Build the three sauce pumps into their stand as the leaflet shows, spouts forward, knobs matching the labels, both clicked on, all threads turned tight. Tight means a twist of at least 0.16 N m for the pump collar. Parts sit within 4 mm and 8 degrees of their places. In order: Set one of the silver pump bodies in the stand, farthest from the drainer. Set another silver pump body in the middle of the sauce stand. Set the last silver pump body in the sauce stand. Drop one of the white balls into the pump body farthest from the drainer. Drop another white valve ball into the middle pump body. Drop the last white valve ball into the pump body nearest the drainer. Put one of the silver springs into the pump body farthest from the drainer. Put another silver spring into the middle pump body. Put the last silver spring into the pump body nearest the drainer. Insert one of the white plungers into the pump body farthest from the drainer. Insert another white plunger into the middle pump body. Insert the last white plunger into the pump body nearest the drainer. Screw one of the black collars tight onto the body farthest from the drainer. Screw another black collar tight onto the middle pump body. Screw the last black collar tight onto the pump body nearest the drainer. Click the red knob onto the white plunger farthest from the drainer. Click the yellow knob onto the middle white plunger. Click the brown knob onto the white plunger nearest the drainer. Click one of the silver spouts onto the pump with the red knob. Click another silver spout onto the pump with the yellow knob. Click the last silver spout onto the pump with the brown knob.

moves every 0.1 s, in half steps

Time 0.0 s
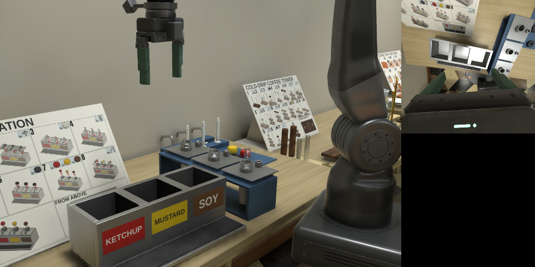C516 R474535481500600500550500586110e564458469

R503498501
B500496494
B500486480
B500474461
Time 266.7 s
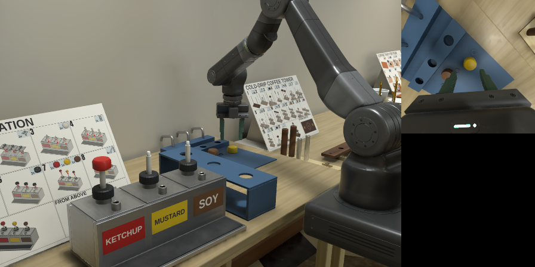C516 R525610618500600499600500504055e553490554

R511508522
hold
hold
hold
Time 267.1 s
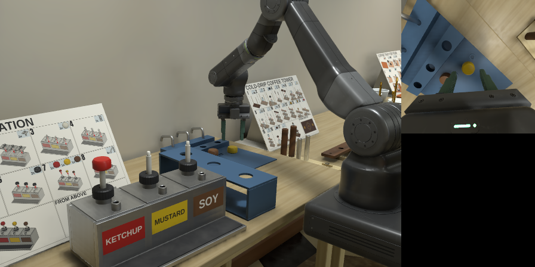C516 R526611621500600500600500504055e553492556

hold
hold
R499498496
hold
R499498496
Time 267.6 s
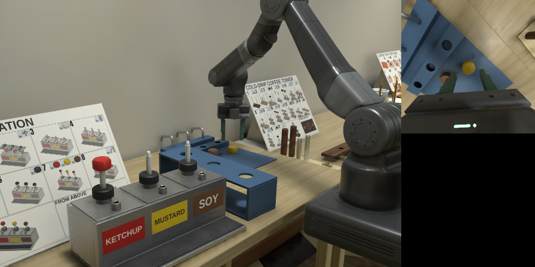C516 R526611621500600500600500504055e553492556

hold
hold
R502510499
R503524500
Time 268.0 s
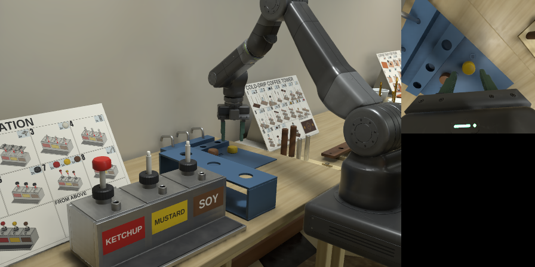C516 R526613621500600500600500504055e553492556

R503536500
R502540499
R500534497
R500522497
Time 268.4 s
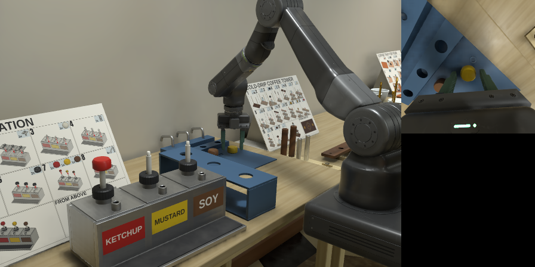C516 R526620621500600500600500504055e551496559

R502508499
R502502499
hold
R500498497500500500460
R500498497500500500460
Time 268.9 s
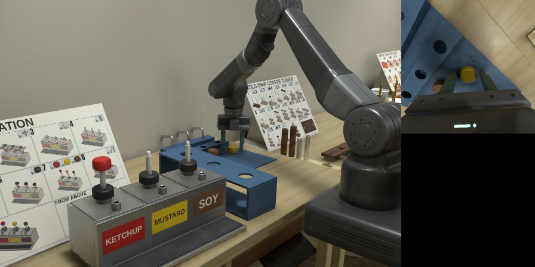C516 R526621621500600500600500504055e550497560

R500498497500500500460
hold
R500498500500500500460
R500498500500500500490
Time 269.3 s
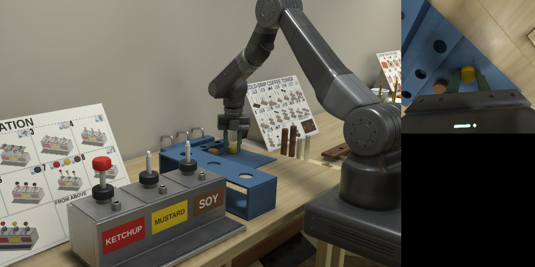C516 R526621621500600500600500504036e550497560

R502498499500500500490
R500498497500500500490
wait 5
R501482494
R497462487
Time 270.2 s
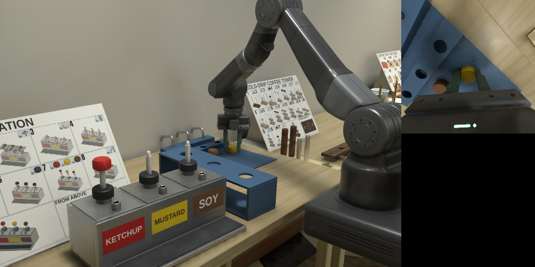C516 R526620621500600500600500504036e551496559

R486442463
R475432438
R468432421
R466440413
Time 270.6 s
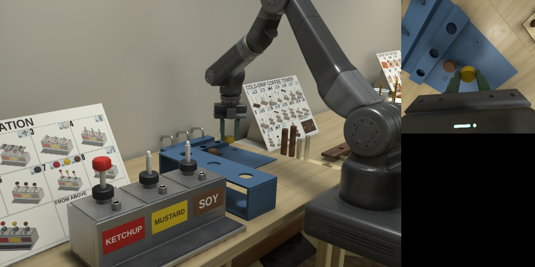C516 R521607609500600500600500504036e552486548

R465446408
R464448407
R464452407
R464454407
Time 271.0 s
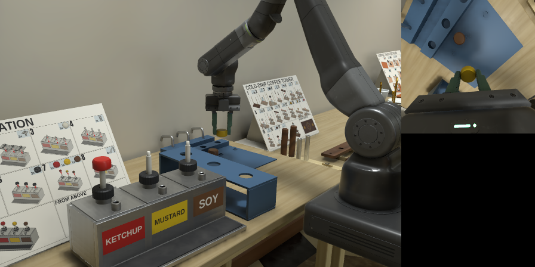C516 R513596590500600500600500504036e553476533

R463456405
R463458405
R463460405
R462462404
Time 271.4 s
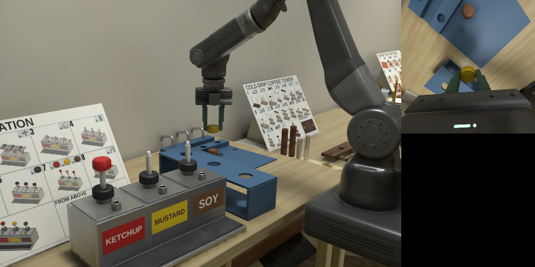C516 R505587570500600500600500504036e556470519

R463462402
R463464402
R463464402
R462466404
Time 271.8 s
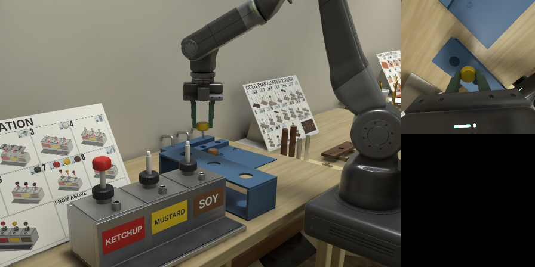C516 R498580551500600500600500504036e559466507

R462468404
R463468402
R463470402
R462470401
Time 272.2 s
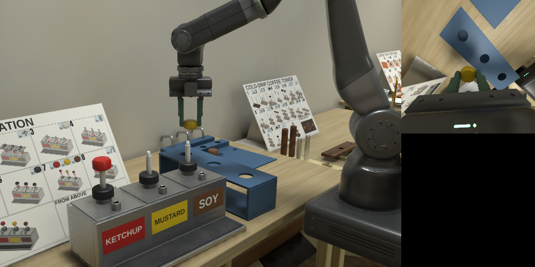C516 R488573527500600500600500504036e560464498

R462472401
R460474402
R463478402
R462478401
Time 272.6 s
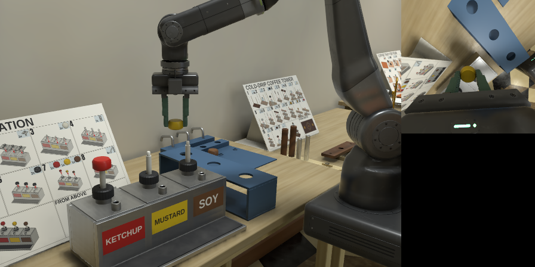C516 R480568509500600500600500504036e559464491

R462480401
R462486401
R462494401
R464502407
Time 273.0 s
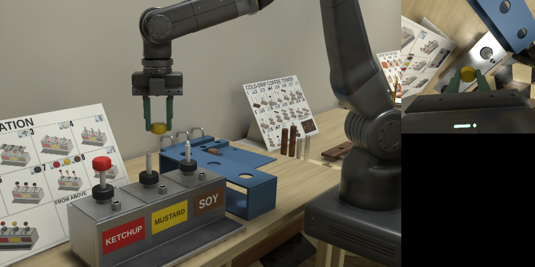C516 R472565487500600500600500504036e554467483

R475514434
R486520463
R496514485
hold
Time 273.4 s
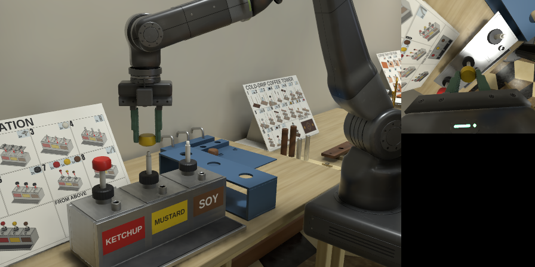C516 R466568474500600500600500504036e550469479

hold
hold
hold
hold
R504498505
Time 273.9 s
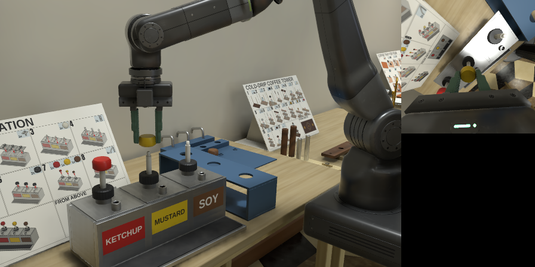C516 R466568474500600500600500504036e550469479

hold
hold
hold
R502502499
R502508499
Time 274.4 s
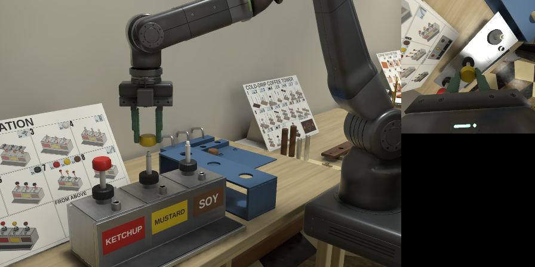C516 R467568475500600500600500504036e550469479

R502514499
R503516500
R503520500
R503522500
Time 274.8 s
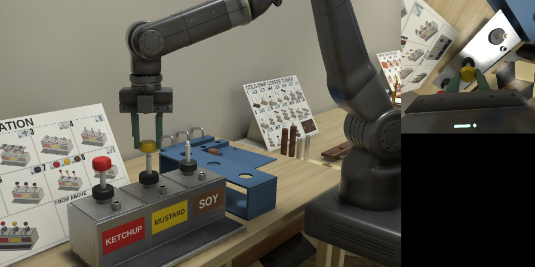C516 R467572474500600500600500504036e549470478

R503524500
R501522502
R503526500
R501532502
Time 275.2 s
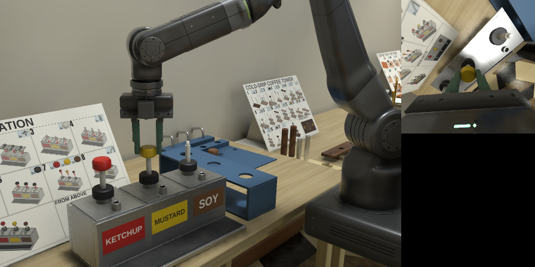C516 R467575474500600500600500504036e547471478

R501534502
hold
hold
hold
